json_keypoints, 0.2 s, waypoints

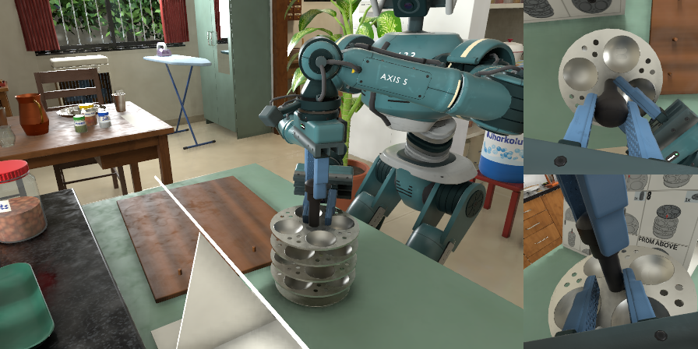R 538 274 938, 65 70 -30, 73 -68 0, 28. L 547 278 999, 0 0 -100, -28 -96 0, 32. Base. Camera 911 763 1270, -44 -82 -38, -88 48 -3
{"right": {"points": [460.0, 190.5, 974.7, 520.6, 290.3, 938.1, 555.6, 257.6, 938.2]}, "left": {"points": [546.7, 277.6, 1119.4, 539.6, 252.7, 999.4, 554.1, 302.5, 999.4]}, "base": [0.0, 0.0, 0.000]}

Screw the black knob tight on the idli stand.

{"right": {"points": [462.2, 190.5, 963.1, 522.4, 288.6, 921.8, 557.0, 255.8, 921.7]}, "left": {"points": [547.7, 279.0, 1118.4, 538.1, 245.4, 998.4, 557.6, 312.6, 998.5]}}
